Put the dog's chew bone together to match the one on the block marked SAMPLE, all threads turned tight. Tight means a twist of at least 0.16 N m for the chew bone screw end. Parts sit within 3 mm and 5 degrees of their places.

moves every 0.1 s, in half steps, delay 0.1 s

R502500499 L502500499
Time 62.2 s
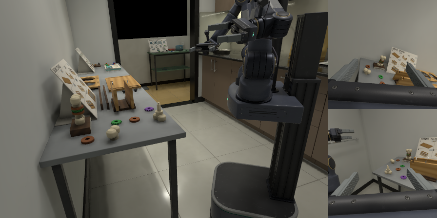C522 R551531554449507414414502551110e625464593 L541507434400507495493469595110e613470505

B500504500
B499514498
B498528496
B497541496
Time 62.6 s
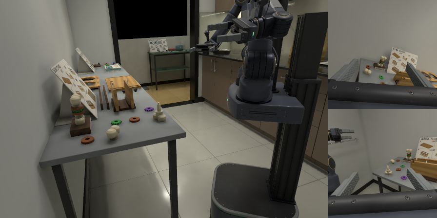C522 R550532549449507414414503551110e624464587 L539507429400507496494470595110e611469499

B496550495
R500498496 L500500496 B496556493
B496559493
B496557494
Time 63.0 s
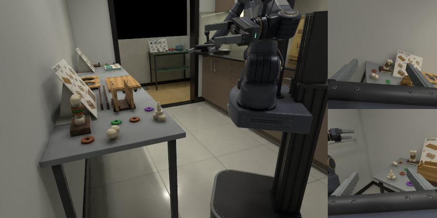C522 R545531529447507415415502553110e621464569 L532507409400507497495469595110e607469482

B496552494
B497544495
B497535496
B498520498
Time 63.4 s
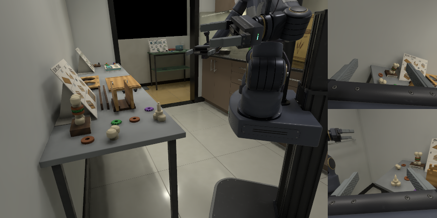C522 R540531509446507416416502554110e616464547 L525507389400507499497469595110e601470461

B500508499
hold
hold
hold
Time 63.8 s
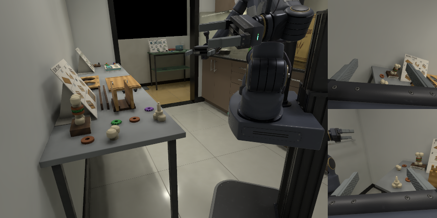C522 R539532507446507416416502555110e615464542 L524507387400507499497469595110e599470456

hold
hold
hold
R488516490504502498482
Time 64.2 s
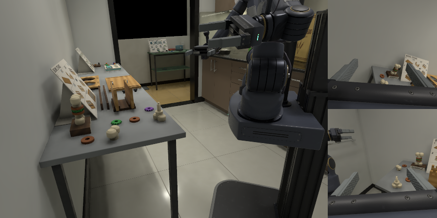C522 R539532506446507416416502554110e615464542 L524507387400507499497469595110e599470456

R476534478505504497500
R462552468509504496500
R450566462510506493500
R446572458512508492500
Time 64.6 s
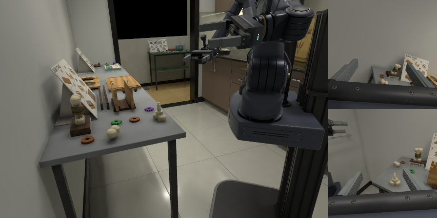C522 R532540501444512418418502557092e608466544 L524507387400507499497469595110e599470456

R448572457514508493500
R447572455513508491500
R446572458512508492500
R447572459512508492500
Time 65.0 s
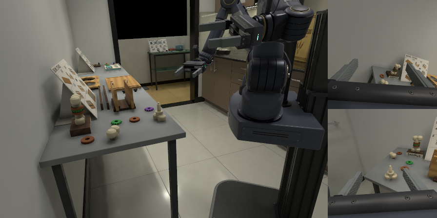C522 R519558491440524423421501562092e585473546 L524507387400507499497469595110e599470456

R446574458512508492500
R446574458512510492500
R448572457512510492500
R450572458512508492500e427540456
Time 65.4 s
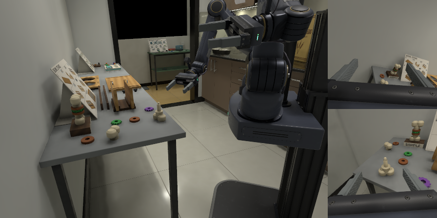C522 R507575481438534430425501566092e567482541 L524507387400507499497469595110e599470456

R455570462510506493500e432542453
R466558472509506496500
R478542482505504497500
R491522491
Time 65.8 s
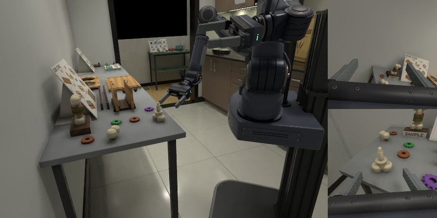C522 R499587475437540434427500569092e557489534 L524507387400507499497469595110e599470456

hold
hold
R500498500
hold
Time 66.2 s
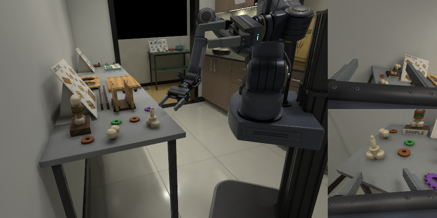C522 R498589475437541434428500569092e554491532 L524507387400507499497469595110e599470456

R500500496
R491502478500502500500
R478508455500504500500
R465514428500506500500
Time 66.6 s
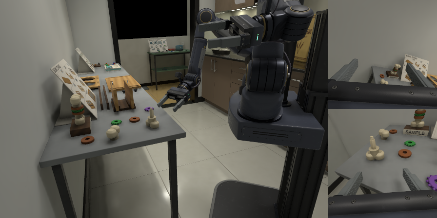C522 R496589471436541435428500570092e553492531 L524507387400507499497469595110e599470456

R455516413500506500500
R450520411500506500500
R449524418500506500500
R456522437
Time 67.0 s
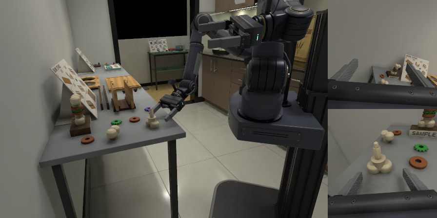C522 R486594453434541437431500573092e546498517 L524507387400507499497469595110e599470456

R468518462501502502500
R483510484
hold
hold
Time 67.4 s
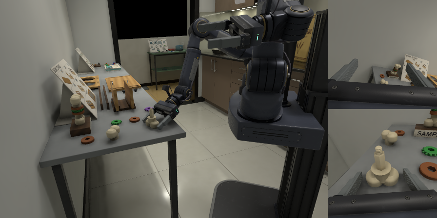C522 R480597446433541438432500574092e543504508 L524507387400507499497469595110e599470456

hold
hold
hold
R503496501
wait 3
R502498499500500500460 L503498501500500500460
R503498501500500500460 L503498501500500500460
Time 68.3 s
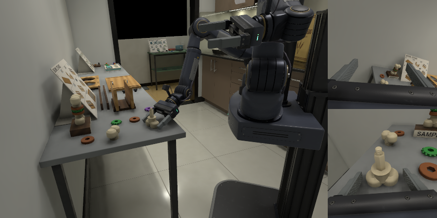C522 R480597446433541438432500574092e543503508 L524507387400507499497469595110e599470456

R503498501500500500460 L503500501500500500460
hold
R502498499500500500460 L502498499500500500473
R502498499500500500460
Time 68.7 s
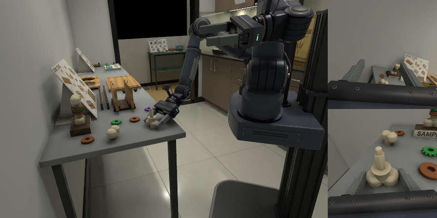C522 R480597446433541438432500574069e543503508 L524507387400507499497469595073e599470456

R502498499500500500490
R500498500500500500490
R503490505500498500490 L495508507499504498500
R504478513 L480524519498512496500
R505472533500494500500 L463542529496520493500
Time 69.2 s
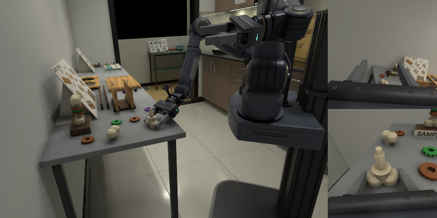C522 R480596446433541438432500573069e543503509 L523508387400508501498469595068e599469455

R507476559500490500500 L448560539492526488500
R510488580498490501500 L438570546491532487500e475458399
R512496583498490501500 L437574549491534487500e461462383
R509504573500490500500 L437574549489532487500e455470377
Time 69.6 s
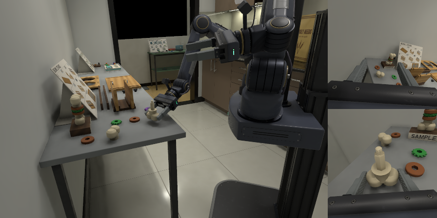C522 R481592460437541434427500569069e547500526 L510522397404518522517474595068e595460431

R509510558500492500500 L438572551488532488500e450480375
R506516539500494500500 L441570551488532488500
R503522519 L443568557488534488500
R502518504 L443568561486534489500
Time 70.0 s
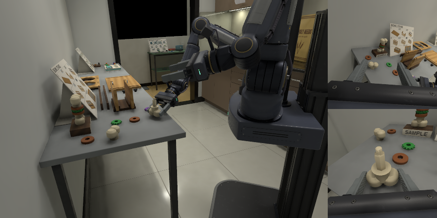C522 R483594471441541431424500565069e548502533 L497536406413527540535479591068e586457411

L445566565487532491500
L451562569485530492500
L454560574483530493500
L457558575483530493500
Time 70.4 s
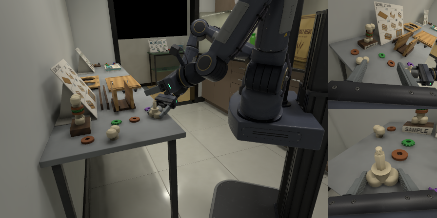C522 R483597471441541431424500565069e547504534 L485551421427538557556485582068e571463386

L457558579483532493500
L457556579483532493500
L458554578484530495500
L458554578483528497500
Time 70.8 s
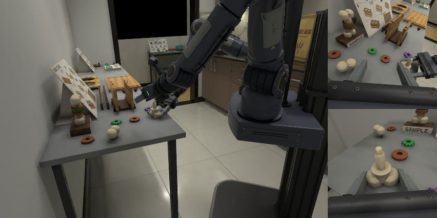C522 R482597471441541431424500565069e547504534 L475564438445549567573490567068e551476373

L457556579481528498500
L459556576481528498500
L460558573484528499500
L469556560487524500500
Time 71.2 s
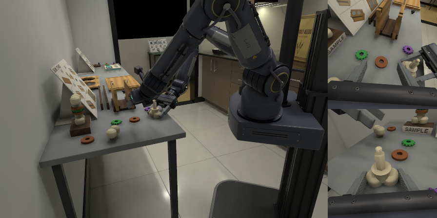C522 R482597471441541431424500565069e547504534 L465577455461559571586496550068e530486379

L484550535489516501500
L495534513494508501500
hold
hold
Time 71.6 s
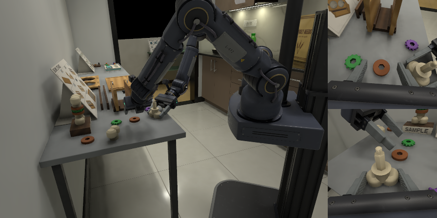C522 R483597471441541430424500565069e547503534 L460588464471565571592500538068e519492389

hold
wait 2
L503496501
hold
hold
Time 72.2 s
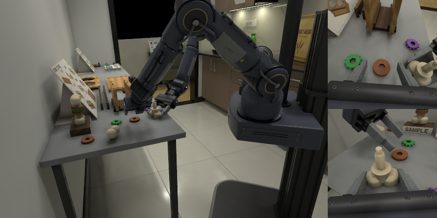C522 R483597471441541430424500565069e547503534 L460588464471565570592500538068e519492389

hold
L500510509
L497522517498502501500
L495532518
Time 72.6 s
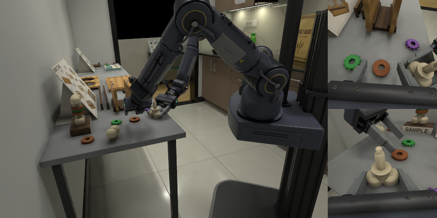C522 R483597471441541430424500565069e547504534 L460591466472565570593500538068e517495390

L496536515
L497532508
L501522502
L503510501
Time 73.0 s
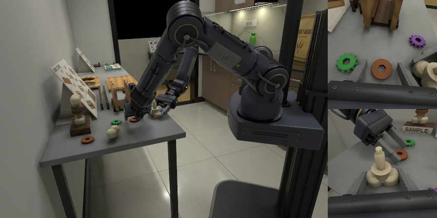C522 R482597471441541430424500565069e547503534 L459598468472565570593500537068e513501390

L503502501
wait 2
L503498501500500500460
L503498501500500500460
L503498501500500500460
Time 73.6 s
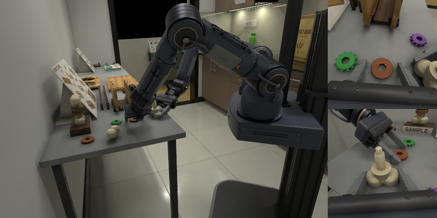C522 R483597471441541430424500565069e547503534 L459598468472565570593500537068e513501389

L503498501500500500460
L503498501500500500460
L502498499500500500490
L502496499500500500490
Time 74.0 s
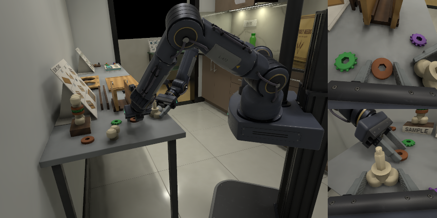C522 R483597471441541430424500565069e547503534 L459598468472565570593500537049e513501389

L503478501500498500490
L506458499500496500500
L514438487500490500500
L527426473500486500500
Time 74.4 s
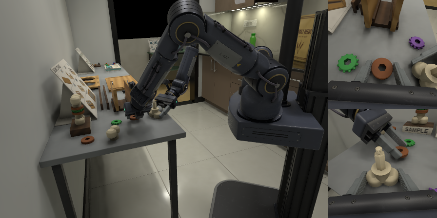C522 R482597471441541430424500565069e547503534 L459594468471565570592500539049e515497390

L544432463500482500500
L557450463500480500500
L557464490500482500500
L554472520500484500500e517532429
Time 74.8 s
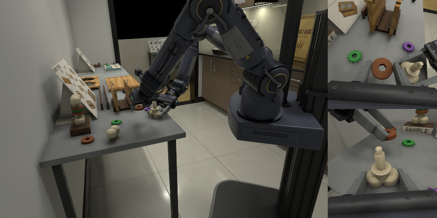C522 R483597471441541430424500565069e547504534 L469579460460565564585500553049e530486379

L550476538500486500500
L548474552500484500500
L544478558501484502500
L533494544501486502500
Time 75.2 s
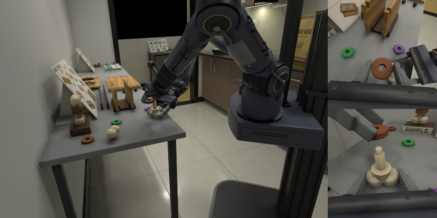C522 R483597471441541430424500565069e547504534 L479575468454566560579500561049e529494371

L519508524501492502500
L510508511500496500500
L504502505
L503498501500500500500
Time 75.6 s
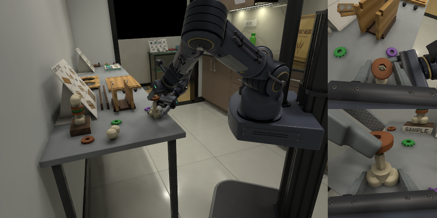C522 R482597471441541430424500565069e547504534 L483575474449565557574500567049e522502371

hold
L503502501
L500510504
L500518504
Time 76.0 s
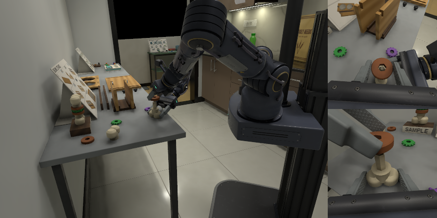C522 R483597471441541430424500565069e547504534 L483575474449565557574500567049e522502372

L499522503
L501524502
L503528501
L503528501
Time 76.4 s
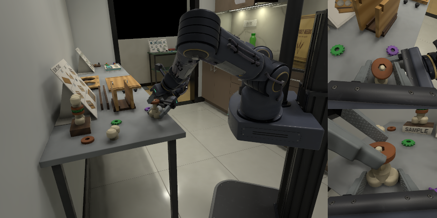C522 R483597471441541430424500565069e547504534 L483580475450565557574500567049e519507372

L502526499
L502522499
L503512501
hold
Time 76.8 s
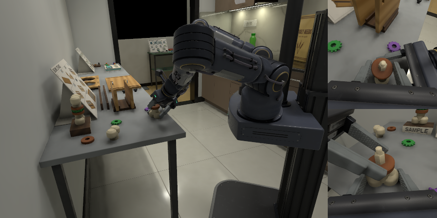C522 R483597471441541430424500565069e547504534 L483587475450565557574500567049e515515371

hold
L503498501498500501520
hold
hold
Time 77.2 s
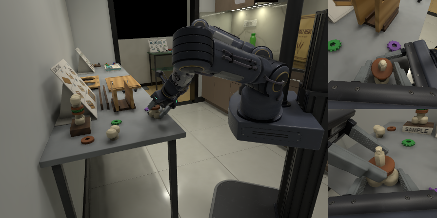C522 R483597471441541430424500565069e547504534 L483587475449565556574500567049e515515371

hold
hold
L504482498
L503460496500498500500
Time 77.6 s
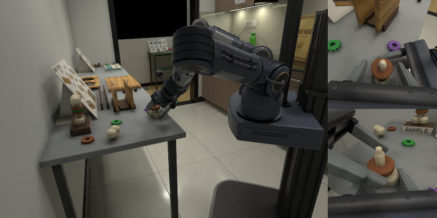C522 R483597471441541430424500565069e547504534 L483586475449566556574500567069e515515371

L488444488500494500500
L463434480503490501500e539434498
L436446474503488501500e530452498
L419474471501486502500
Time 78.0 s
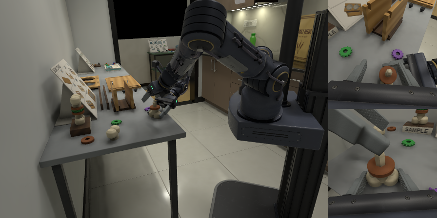C522 R483597471441541430424500565069e547504534 L475573470445565553570500572069e523500371

L407492470501486502500
L403498470501486502500
L405502471501486502500
L407510470501486502500
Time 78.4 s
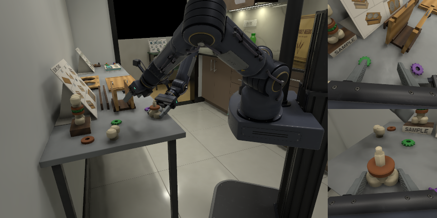C522 R483597471441541430424500565069e547503534 L453573464440564548562500579069e521500374

L425532474501488502500
L451560482501490502500e462574496
L473568491501492502500e466582490
L492556497501494502500e476570492
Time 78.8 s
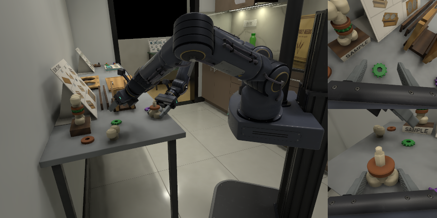C522 R482597471441541430424500565069e547504534 L441584460436563543556499583069e515513373

L503530501
L504510500
hold
hold
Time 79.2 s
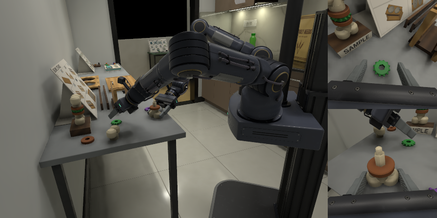C522 R483597471441541430424500565069e547503534 L441588459435563543555500584069e513518372

L495510507
L488522512
L488532512
L489534510498500501500
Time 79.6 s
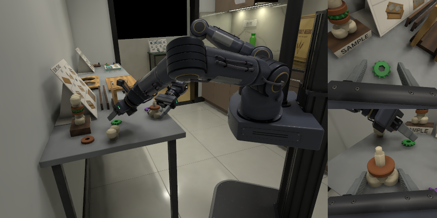C522 R483597471441541430424500565069e547504534 L439592461435563543555500584069e512520374

L495530507
L502522504
L504512498
hold
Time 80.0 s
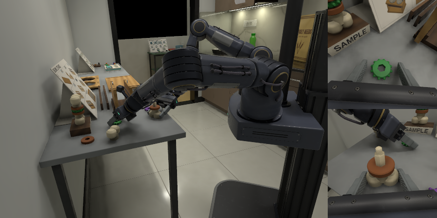C522 R483597471441541430424500565069e547503534 L438598462435563542555500584069e509527375

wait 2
L501496502500500500460
L501496502500500500460
L503498501500500500460
hold
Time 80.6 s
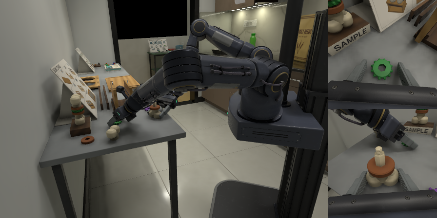C522 R483597471441541430424500565069e547504534 L437598462435563542555500584069e509527375

L503498501500500500460
L503498501500500500460
L503498501500500500490
L502498499500500500490
L503484501500500500490
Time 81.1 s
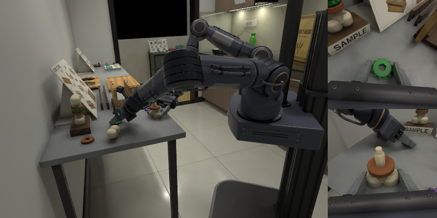C522 R483597471441541430424500565069e547504534 L438598462435563542555500584049e509527375

L505462502500504500500
L522442509500510500500
L549430514500518500500
L573432522500524500500
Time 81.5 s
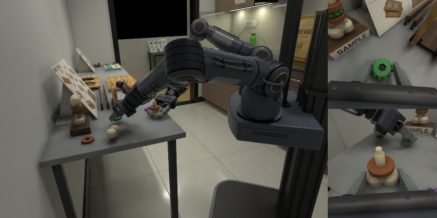C522 R482597471441541430424500565069e547504534 L439591462437563545557500582049e511519375

L591448527500524500500
L604462529500526500500
L604468529500526500500
L605468528500526500500e529466490
